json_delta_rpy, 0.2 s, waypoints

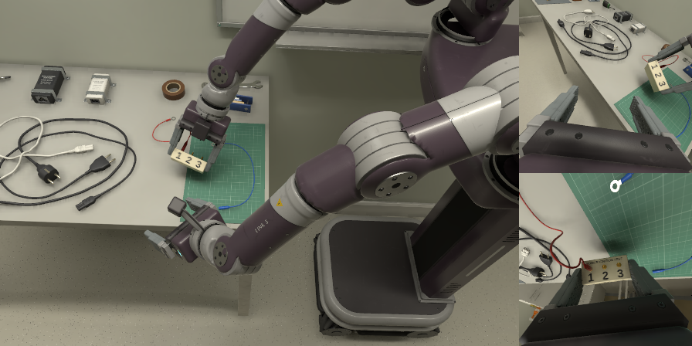R 638 9 69, 37 31 -88, -92 27 -29, 80. L 653 189 95, 60 -55 -58, -67 -74 0, 94. Camera 513 578 834, -3 -57 -82, -100 -1 5

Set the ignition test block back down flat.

{"right": {"position": {"x": -6.3, "y": 0.3, "z": -0.8}, "rotation": {"roll": -7.6, "pitch": -0.3, "yaw": 5.5}, "grip": 0.74}, "left": {"position": {"x": 0.0, "y": -0.2, "z": 0.1}}}
